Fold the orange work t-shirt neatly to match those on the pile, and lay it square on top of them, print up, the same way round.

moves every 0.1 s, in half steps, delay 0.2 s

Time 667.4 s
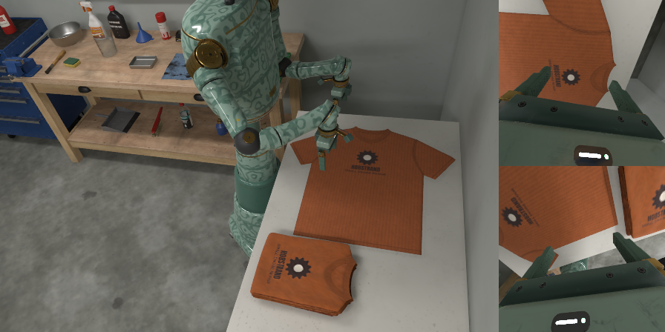C546 R533795533500600499455499411110e465741510 L557812625499600499544501590110e498774663

hold
B498499502
B491495506
B482490511
B474486516
R491496501 B467482521
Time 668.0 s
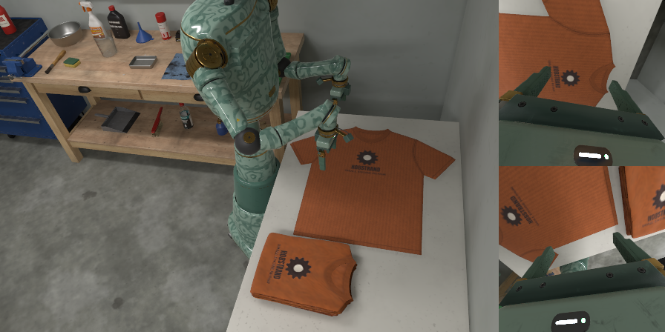C546 R532796534500600499456499410110e464741510 L555812626499600499543501590110e496774664

B462479524
B459477526
B459477527
B460477526
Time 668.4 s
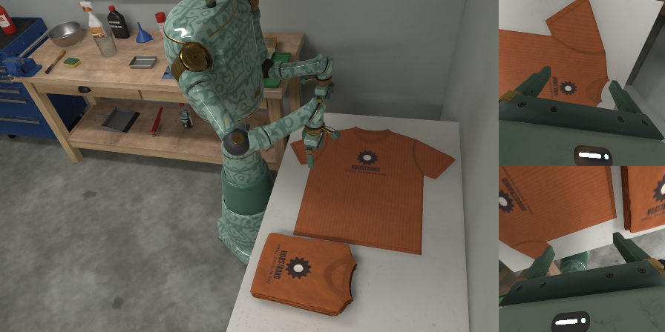C546 R520795538500600499462499407110e455741510 L537812632499600499537501593110e478774665

B463479524
B467482521
L502500501 B473486517
B482490512
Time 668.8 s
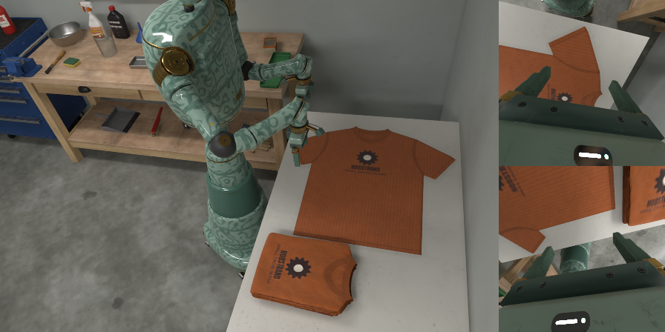C546 R507795542500600499469499405110e444741509 L516812637499600499530501595110e455774665

B491495506
hold
hold
hold
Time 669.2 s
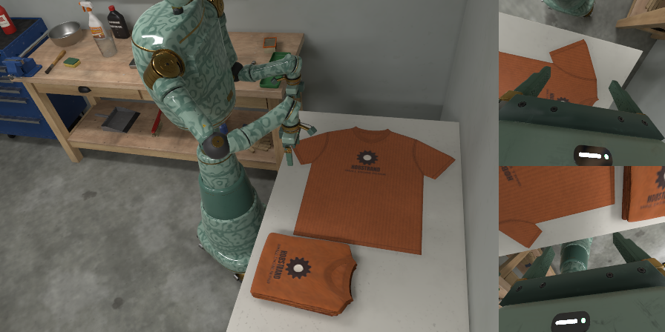C546 R501795543500600499472499404110e439741508 L508812638500600499527501596110e444774665

hold
hold
hold
hold
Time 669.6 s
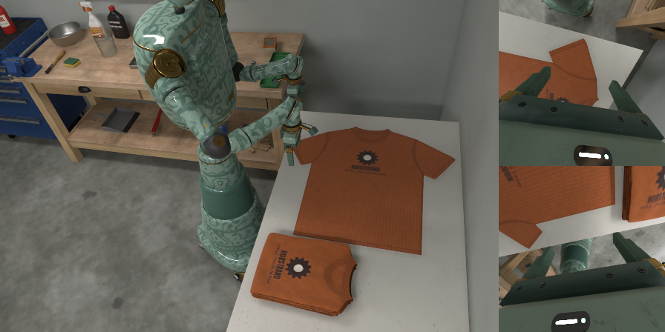C546 R502795543500600499472499404110e439741508 L509812638499600499527501596110e444774665

hold
hold
R498498499 L500498500
R502496494500492500500 L507494503500508500500
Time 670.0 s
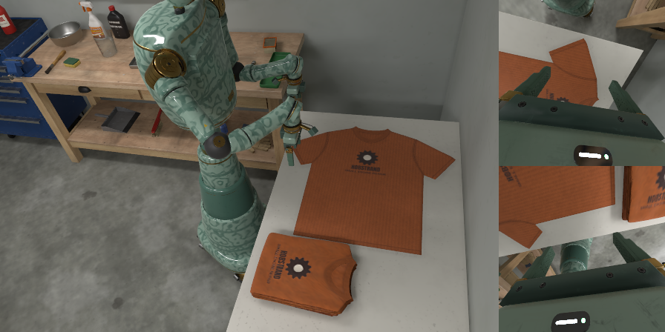C546 R502795543500600499472499404110e439741508 L509812638499600499527501596110e444774665

R505494487500484500494 L518488504500516500495
R507492481500480500500 L524484505500520500500
R508490478500478500491 L526482505500522500493
R509490476500476500500 L528480506500524500500
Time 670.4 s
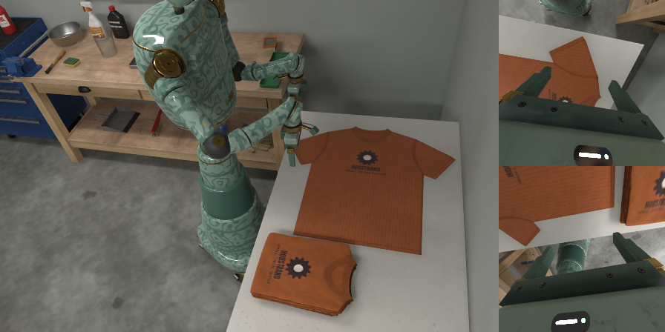C546 R503795541500600499480499402104e439740508 L511810639499600499534501594105e446774665

R509490476500472500496 L531480507500528500496
R512488474500470500500 L533478508500530500500
R512488473500470500495 L535476509500530500495
R511488470500468500500 L538474508501532498500
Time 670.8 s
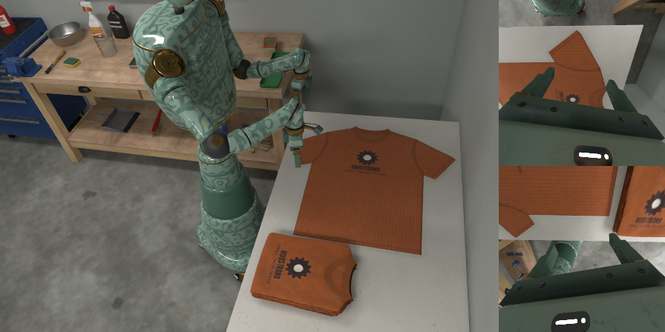C546 R505792536500600500499500400097e439739506 L518806640499600499552501585097e452772666

R511486470500466500495 L540474508501534498495
R512486468500466500500 L540474508500534500500
R514486467501464498496 L541472511500536500495
R514486467498464499500 L541472509500536500500
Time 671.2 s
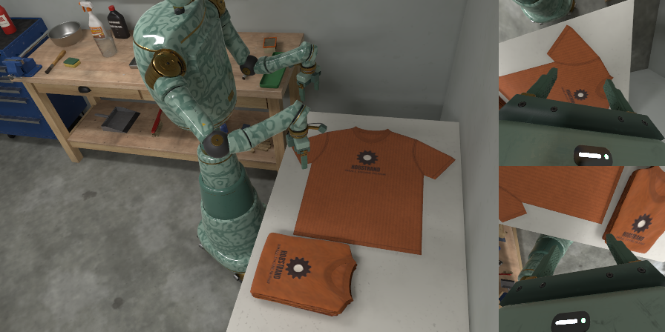C546 R508790530500600500524500403087e440737505 L526801642500600500571500570087e461769667

R513486466498464499495 L541472509500536500496
R513484466500462500500 L543472510500538500500
R513486466500462500495 L543472510501536498495
R512486468500464500500 L541472509501536498500
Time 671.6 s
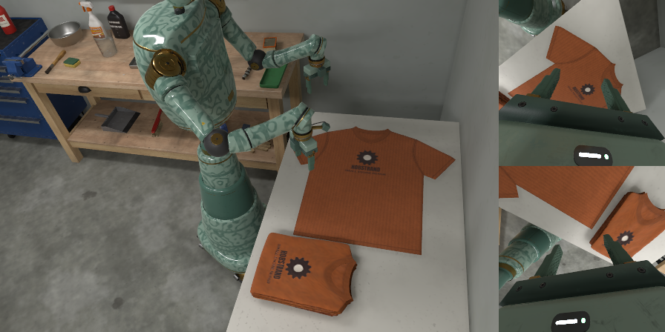C546 R511787523500600500549500413078e441735505 L535795644499600500588501548078e471764669

R512486468500464500495 L541472511500536500495
R514486469500464500500 L540472508500536500500
R514486469498466499496 L540472508501534498496
R511486470499468497500 L538474508500532500500
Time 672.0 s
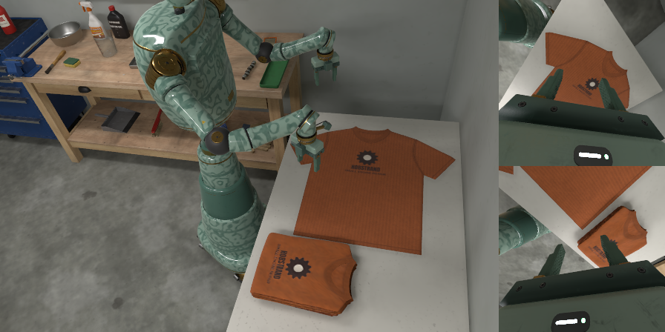C546 R514784515500600500571500430068e442733504 L545789646499600500597501522068e480758671

R510486472501468498497 L535476509500532500496
R510488472500470500500 L533476508498530499500
R510490474500472500496 L531478507499528497497
R508490478498474499500 L530480507501526498500
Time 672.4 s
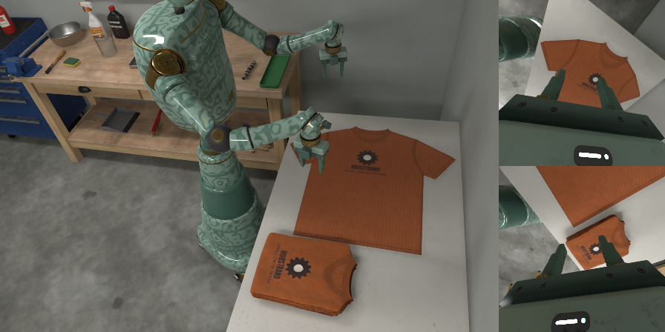C546 R517781509500600501586500449061e444731504 L553784648499600500600501498060e488751673

R508490479498476499500 L528482506500524500500
R507490481500478500500 L524482505500520500500
R506492483500482500500 L519484505501518498500
L511490504
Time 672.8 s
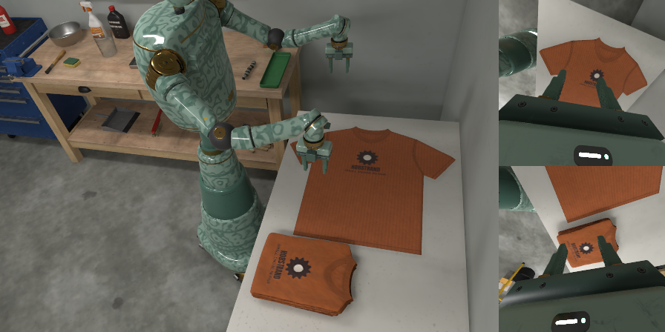C546 R519779504500600500594500466057e446729505 L559780649500600500598500479057e493744673

R499498497500498500497 L503498503500502500497
R497498501500500500497
L498498499
hold
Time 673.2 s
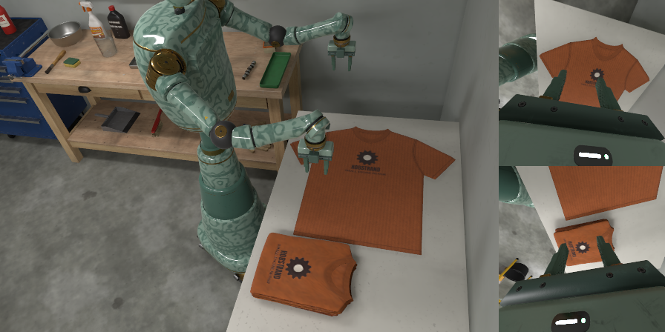C546 R519779502500600500596500472054e447728506 L561779650500600500596500473054e495741674

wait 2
R500500500 L500502500
R500508500e499512502 L498508499e500508500
R500516500e499522502 L498516499e501518503
R498526499e498530499 L500526500e500528504
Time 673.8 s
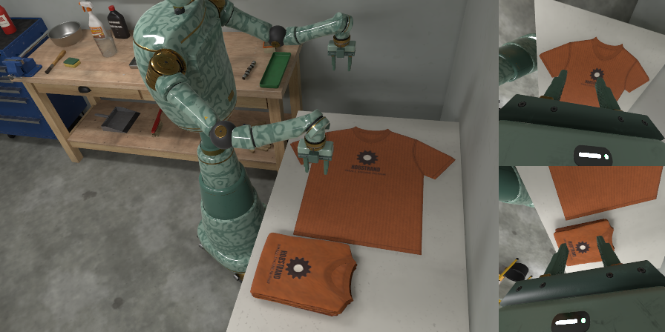C546 R519779502500600500596500472054e447728506 L561779650500600500596500473054e495741674

R500534500e499536497 L500532500e503534503
R500542500e499542497 L499542502e501542503
R499548502e498548499 L499550502e500546504
R497552501e498548499 L500552500e500546506
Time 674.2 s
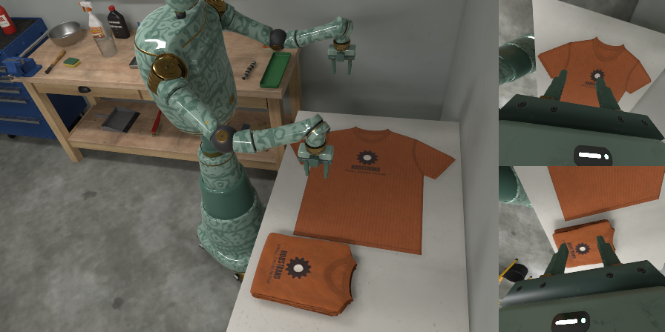C546 R519784502500600500596500472054e447734506 L561784650500600500596500473054e495747674

R500550500e498546499 L500548500e500544504
R500544500e501544498 L499542502e500544504
R500540500e499544497 L497542501e503544503
R498542499e500544496 L498542499e503544503
